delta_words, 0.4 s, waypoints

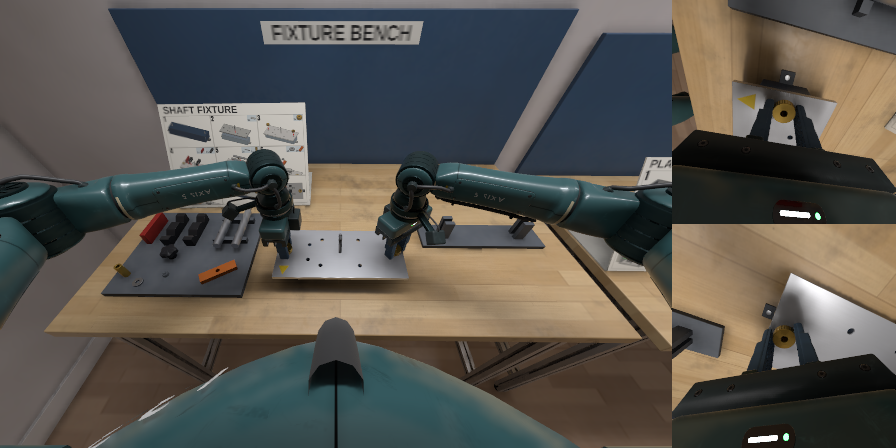R 139 435 341, 0 100 1, -82 1 -58, 28. L -119 434 345, 0 100 1, 2 -1 100, 29. Base. Head 0 46. Camera 493, 0 72 70, 100 0 0

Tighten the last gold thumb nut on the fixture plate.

R left 1 cw 51 tipleft 1 close 28 L right 0 cw 52 close 29 B500500500 E500500
